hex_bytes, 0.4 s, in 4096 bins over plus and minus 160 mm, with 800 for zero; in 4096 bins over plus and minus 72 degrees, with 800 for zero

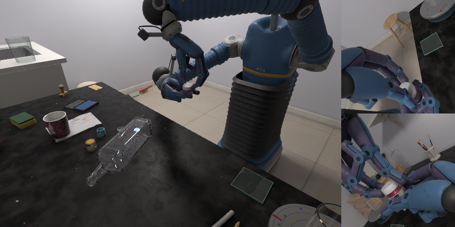R 72 255 568, 80 5 -60, -59 -7 -80, 9, tips 17 30 145, 15 70 142, 7 37 70, -9 36 58. L 48 220 562, 0 100 2, -92 0 40, 30, tips 15 -20 145, 24 -65 142, 6 -64 142, -9 -36 57. Camera 459, -1 50 86, 100 1 0

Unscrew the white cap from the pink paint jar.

7FD804805800800800FFF7F38008038008008008008008008008008008018027FE800800800B7A7EF89B7FC80D7C38118007AB817800800800
